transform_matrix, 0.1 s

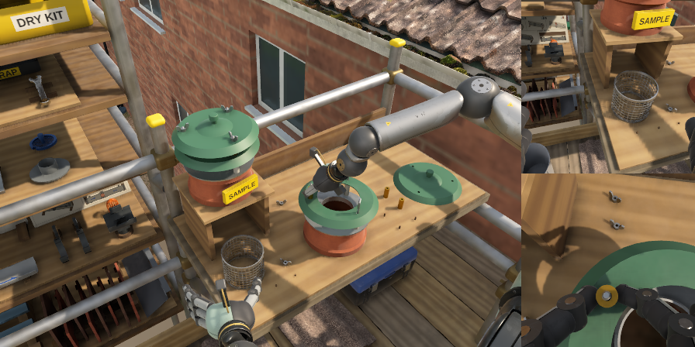R 713 -53 216, 59 -6 -80, -1 -100 7, 11, tips 0 -16 145, 23 78 145, 0 12 146, -23 78 145. L 560 403 304, 81 -43 -40, -47 -88 0, 126, tips 0 76 145, 23 -74 147, 0 -74 147, -23 -74 147. Base. Camera 105 677 1052, 59 -51 -63, -68 -74 -4
right matrix: 0.804 -0.007 0.595 0.713 0.034 -0.998 -0.059 -0.053 0.594 0.068 -0.802 0.216; gripper: 0.011; thumb: 0.000 -0.016 0.145; index: 0.023 0.078 0.145; middle: 0.000 0.012 0.146; ring: -0.023 0.078 0.145
left matrix: 0.355 -0.471 0.808 0.560 -0.188 -0.882 -0.431 0.403 0.916 0.001 -0.402 0.304; gripper: 0.126; thumb: 0.000 0.076 0.145; index: 0.023 -0.074 0.147; middle: 0.000 -0.074 0.147; ring: -0.023 -0.074 0.147
base: 0.000 0.000 0.000

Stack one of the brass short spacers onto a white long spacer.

right matrix: 0.805 -0.007 0.593 0.713 0.034 -0.998 -0.058 -0.053 0.592 0.067 -0.803 0.215; gripper: 0.000; thumb: 0.000 -0.008 0.142; index: 0.023 0.077 0.145; middle: 0.000 0.000 0.141
left matrix: 0.355 -0.471 0.808 0.560 -0.188 -0.882 -0.432 0.402 0.916 0.002 -0.402 0.304
